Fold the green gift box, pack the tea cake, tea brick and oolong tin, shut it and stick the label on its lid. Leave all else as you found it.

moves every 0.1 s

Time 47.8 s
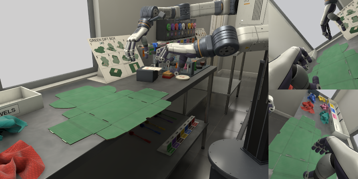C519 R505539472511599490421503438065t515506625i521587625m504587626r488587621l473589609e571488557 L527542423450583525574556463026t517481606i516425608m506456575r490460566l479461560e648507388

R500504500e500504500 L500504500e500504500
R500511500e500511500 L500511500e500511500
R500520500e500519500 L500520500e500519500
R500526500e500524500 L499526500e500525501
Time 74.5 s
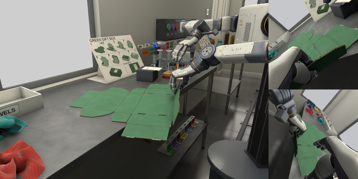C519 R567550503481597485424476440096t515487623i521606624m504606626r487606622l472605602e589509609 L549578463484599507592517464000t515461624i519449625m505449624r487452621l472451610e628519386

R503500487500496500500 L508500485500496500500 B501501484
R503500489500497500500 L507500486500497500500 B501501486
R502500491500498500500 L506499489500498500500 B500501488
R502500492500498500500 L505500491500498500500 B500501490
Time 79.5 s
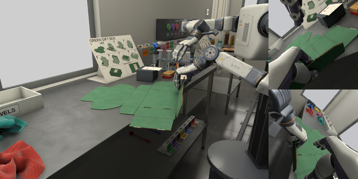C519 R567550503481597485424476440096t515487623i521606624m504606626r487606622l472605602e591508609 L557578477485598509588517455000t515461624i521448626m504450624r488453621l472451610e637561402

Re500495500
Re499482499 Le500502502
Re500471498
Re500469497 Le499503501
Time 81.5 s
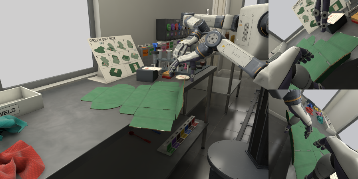C519 R569550510481597485424476440096t515487623i521606624m504606626r487606622l472605602e595496615 L556563474485599507585517450092t515507624i521400625m504400626r488402623l471402605e631555400

L464487477496517500500t500508498r500490499l502491496
R499501498 L458495473496520500500t500503499i500496499r500494499l501497499
R498504488 L456500472495522501500l500497499
R496507478500499500500 L455501472495522501500l500498499
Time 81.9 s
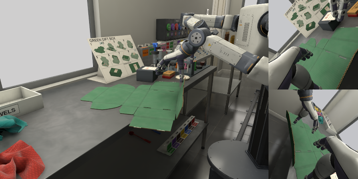C519 R569551507481597485424476439096t515487623i521606624m504606626r487606622l472605602e594497614 L539560463487599505567513427096t515512623i521394624m504394626r488394622l472397603e623547398

R495508472 L456501472495521501500r500499500
R494509471e488505471 L456501472495521501500
R495509471 L455501471495522501500
R495509472500499501500 L456502472495522501500
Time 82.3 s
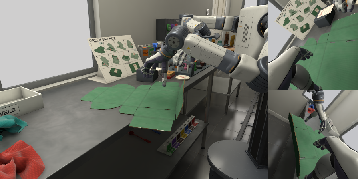C519 R567555495482597485425476439096t515487623i521606624m504606626r487606622l472605602e589499602 L521561452488599503542508410096t515512623i521394624m504394626r488393622l472395602e609544405

R495511474 L457503472494521502500
R494515478499499500500 L460508474494519502500
R494521486 L470522480496515501500
R493526493 L482538488497509501500
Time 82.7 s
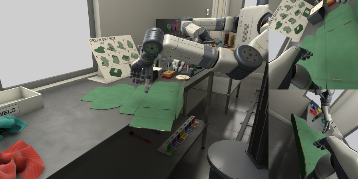C519 R564562488482597485425476438096t515487623i521606624m504606626r487606622l472605602e586505593 L507567443487599501519503402096t515512623i521394624m504394626r488393622l472395602e594536416

R492529499e500517497 L492550494498504500500
R490528502e501515500 L497551498
R486526504e501513500 L500538499
R483525505 L501524500
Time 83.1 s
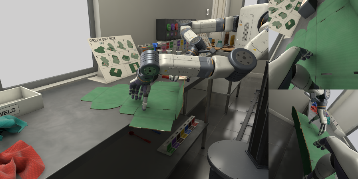C519 R559573488482597484425476438096t515487623i521606624m504606626r487606622l472605602e586512593 L506584442487599500517502401096t515512623i521394624m504394626r488393622l472395602e593540421

R481515505500499500500 L499511499
R483507505500498500500 L500509500
R483502504500496500500 L500510500m500499500
R482502502501495499500 Lm500499500
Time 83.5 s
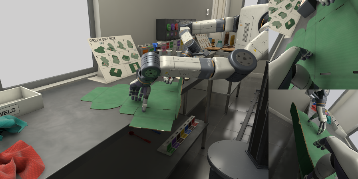C519 R553576490482597484428476435096t515487623i521606624m504606626r487606622l472605602e587513594 L506585442485599500517503401096t515513622i521394624m504395625r488393622l472395602e593541421

R478502499501493499500
R475503494501492499500t500501500 L500509499
R474501489501491498500e496481481 Le500501501
R476499483502490498500e495476473 Lt501498500m500498500e501501501
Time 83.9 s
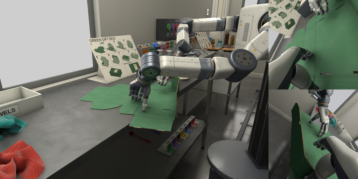C519 R544576487486598484435479427096t515487623i521606624m504606626r487606622l472605602e586508590 L506585442485599500517502401096t515513622i521394624m504395625r488393622l472395602e593541421

R479498476502490499500e495477464
R482499471502490499500e497485462
R487500467501490499500e498500464 Lt501497501m500498501
R493503465501490499500t499502501e499518469 Lt501496501
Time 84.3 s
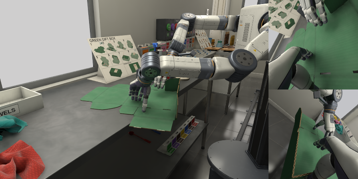C519 R538576476489598484446481418096t515487623i521606624m504606626r487606622l472605602e584502576 L506585442485599500517502401096t515513622i521394624m504394625r488393622l472395602e593541421

R501506465501489499500e501530477 L500509500500500499500t501495501
R507507467501490499500t500502500e503535481 Lt501494501
R511508472500492499500e503531482 Lt501495501
R512508477500495500500e504523487 Lt501496501m499499500
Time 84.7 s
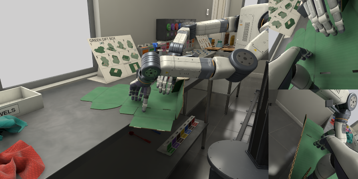C519 R542578463493598484457483411096t514488622i521606624m504606626r487606622l472605602e585514567 L506585441485599499517502401096t515512622i521394624m504393625r488393622l472395602e593540421

R511507483t501501500e503516491
R509504488t502502501e502512494
R503491494t502503501e501507500 Lt502496501
R498476499e500505504
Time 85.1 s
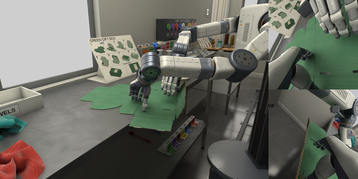C519 R545576459492598484458482411096t515491623i521606624m504606626r487606622l472605602e586520565 L506585441485599499517502401096t515512622i521394624m504393625r488393622l472395602e593541421

R493466502t502502500e499500505
R492465502t502501500e498492503 Lm500499501
R492464501
R491466503t501499500
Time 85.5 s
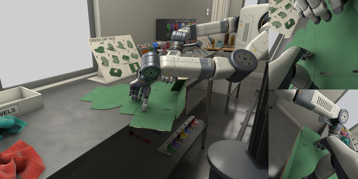C519 R543561460492598484458482411096t517492623i521606624m504606626r487606622l472605602e585517566 L506585441485599500517502401096t515512622i521394624m504393625r488393622l472395602e593541421

R486479516500506499500t499497500 Lt502496501
R479494531501513499500t499496500
R476504540501517499500t499497500
R475505541501517499500
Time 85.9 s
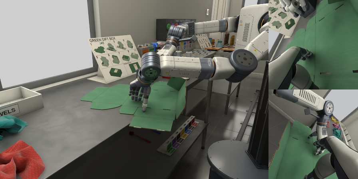C519 R535558472490599486443483420096t516488623i521606624m504606626r487606622l472605602e585513574 L506585441485599500517502401096t515512622i521394624m504393626r488393622l472395602e593541421

R475505541501517499500e500495525
R475506541501517499500e501495524
R476506540501517499500e502498522
R476505541501517499500e502500520 Lm500499500
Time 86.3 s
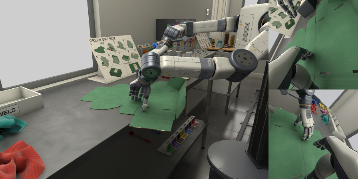C519 R526560489489599490425485435096t515488623i521606624m504606626r487606622l472605602e585512584 L506585441485599500517502401096t515512622i521394624m504393626r488393622l472395602e593540421

R475505541501517499500e502499518
R476505539501517499500e503499517
R484504525501511500500e502498511 Lt503496501
R492503511
